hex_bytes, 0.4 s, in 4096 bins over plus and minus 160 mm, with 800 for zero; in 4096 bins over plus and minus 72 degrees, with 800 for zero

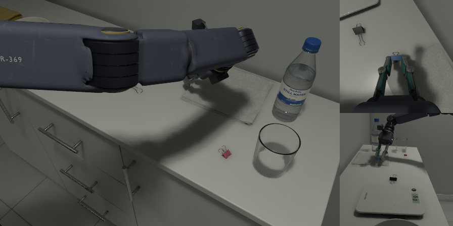R 54 477 606, -38 76 54, 82 0 57, 24. Camera 1329, -1 72 70, 100 1 0

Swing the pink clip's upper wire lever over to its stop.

7EC80B79680B7EC7F8CD2
